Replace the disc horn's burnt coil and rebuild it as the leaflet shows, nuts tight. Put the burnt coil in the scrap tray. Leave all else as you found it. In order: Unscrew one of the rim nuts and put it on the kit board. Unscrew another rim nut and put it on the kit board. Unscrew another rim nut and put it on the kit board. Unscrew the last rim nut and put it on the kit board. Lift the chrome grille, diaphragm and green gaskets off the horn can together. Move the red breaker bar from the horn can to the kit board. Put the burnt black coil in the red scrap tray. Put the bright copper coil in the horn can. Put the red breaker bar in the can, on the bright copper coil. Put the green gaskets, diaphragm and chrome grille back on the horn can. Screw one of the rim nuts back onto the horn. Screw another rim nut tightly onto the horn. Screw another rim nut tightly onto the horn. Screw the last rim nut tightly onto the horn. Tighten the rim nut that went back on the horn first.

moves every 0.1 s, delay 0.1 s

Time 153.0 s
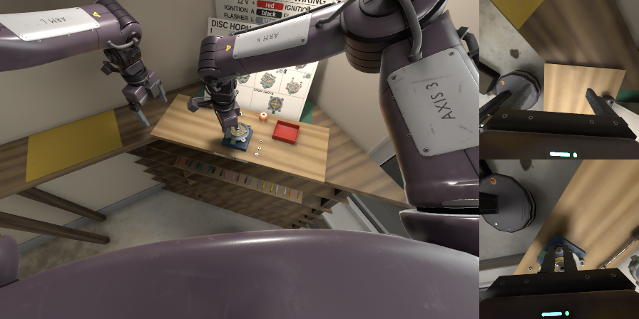C560 R489631353500600500483500598015e546529314 L426623370500600500531500595110e413530299

R501499499501553500500
R501500499500553500500
R501500499500552501500
R502499499500552500500
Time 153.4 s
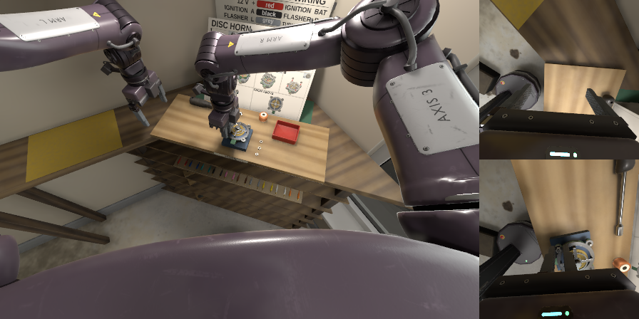C560 R489631353500600500559500581015e549536316 L426623370500600500531500595110e413530299

R502499499500553500500e499508501
R501500498500553500500e497503500
R500499498500552500500e497502500
R501499499500552500500e497502500
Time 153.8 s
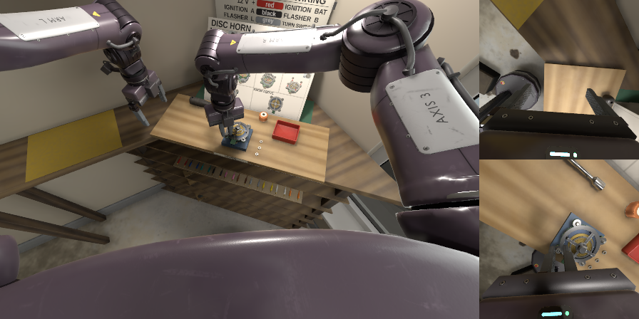C560 R489631353500600500599500514015e549538316 L426622370500600500531500595110e413530299

R501499499500553500500e498503500
R501499499500553500500e497502500
R501499499500553500500e497498499
R501500498500553500500e497502500
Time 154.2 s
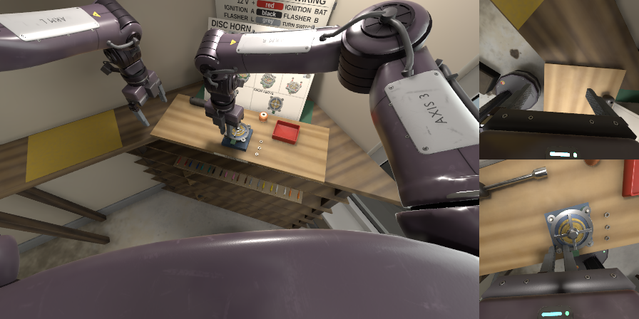C560 R489631353500600500579500438015e549537316 L426622370500600500531500595110e413530299

R501499498500552500500e497502500
R502499499500553500500e498501500
R501499499500553500500e497502500
R501499499500553500500e497502500
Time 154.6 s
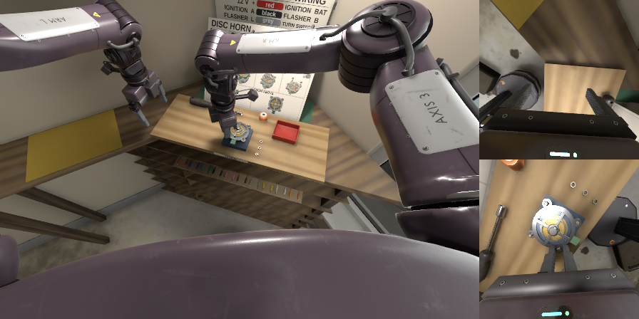C560 R489631353500600500510500401015e549538316 L426623370500600500531500595110e413530299

R501500498500552500500e498503500
R501500498500552500500e498502500
R501499499500553501500e498501500
R501499499500550500485e497499499
